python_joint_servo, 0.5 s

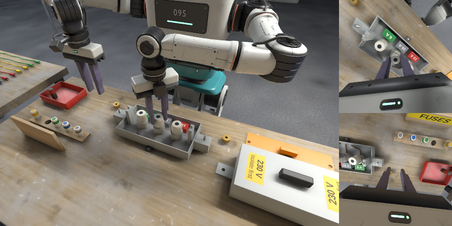R joints 108 46 -99 108 -77 90 -122, 433 -201 128, 0 0 -100, 5 -100 0, 36. L joints 90 22 -86 101 -90 94 130, 423 49 76, 0 0 -100, -78 63 0, 35. Torso joints 338. Base. Camera 807 294 521, -65 -34 -68, -45 89 -2
right.servo_j([1.891, 0.810, -1.732, 1.879, -1.341, 1.574, -2.136])
right.gripper.move(0.036)
left.servo_j([1.565, 0.380, -1.493, 1.756, -1.564, 1.648, 2.263])
left.gripper.move(0.035)
torso.move(0.338)
base.move(0.000, 0.000, 0.000)

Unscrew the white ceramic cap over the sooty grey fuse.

left.servo_j([1.564, 0.378, -1.490, 1.755, -1.564, 1.650, 2.969])
left.gripper.move(0.050)
